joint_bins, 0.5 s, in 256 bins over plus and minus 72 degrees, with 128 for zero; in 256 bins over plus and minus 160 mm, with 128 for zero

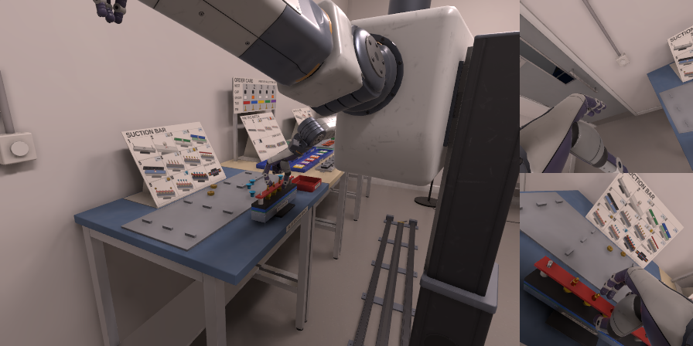R joints 59 51 -88 132 23 -75 74, 439 -131 945, 4 -2 -100, 97 22 4, 35, tips 15 22 124, 24 71 125, 7 72 125, -10 41 62, -22 40 56. L joints 157 73 -101 122 98 -115 70, 353 353 1378, 0 0 -100, -88 -48 0, 96, tips 15 12 123, 21 -106 124, 4 -106 125, -13 -107 122, -28 -104 102. Torso joints 782. Base. Camera -115 624 1257, 62 -74 -28, -77 -64 1

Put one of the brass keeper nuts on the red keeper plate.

130 128 130 130 131 126 127 93 128 128 128 128 128 128 128 128 128 128 127 129 128 128 128 128 128 128 128 128 128 128 255 128 128 128 128 128 128 128 128 128 128 128 128 128 128 128 128 128 128 128
